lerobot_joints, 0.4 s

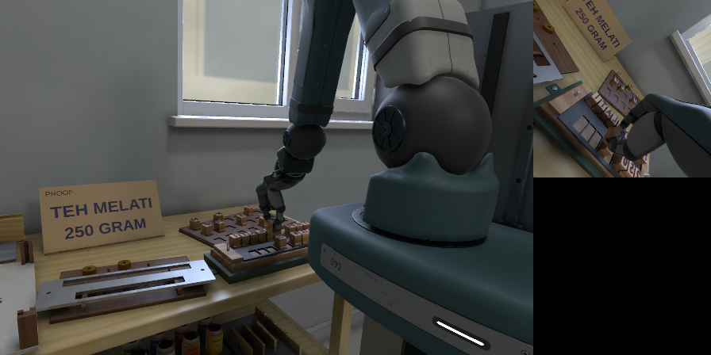R joints 104 24 142 -25 -18, -40 -403 104, -20 -1 -98, 0 -100 1, 8, tips 15 30 124, 15 62 125, 7 44 63. Torso joints 626. Base. Camera 419 213 365, -56 -80 -20, -82 56 5
{"j1.pos": 104.4, "j2.pos": 24.1, "j3.pos": 141.6, "j4.pos": -24.8, "j5.pos": -18.2, "grip.pos": 8, "thumb_x.pos": 15.2, "thumb_y.pos": 30.3, "thumb_z.pos": 124.2, "index_x.pos": 15.3, "index_y.pos": 62.4, "index_z.pos": 125.1, "middle_x.pos": 6.7, "middle_y.pos": 44.1, "middle_z.pos": 62.7, "t1.pos": 626.3, "forward.pos": 0.0, "left.pos": 0.0, "turn_left.pos": 0.0}

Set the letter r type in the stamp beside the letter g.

{"j1.pos": 104.5, "j2.pos": 30.2, "j3.pos": 140.9, "j4.pos": -30.6, "j5.pos": -17.6, "grip.pos": 0, "thumb_x.pos": 16.2, "thumb_y.pos": 40.2, "thumb_z.pos": 121.4, "index_x.pos": 16.6, "index_y.pos": 52.6, "index_z.pos": 122.3, "middle_x.pos": 6.7, "middle_y.pos": 44.2, "middle_z.pos": 62.7, "t1.pos": 626.3, "forward.pos": 0.0, "left.pos": 0.0, "turn_left.pos": 0.0}
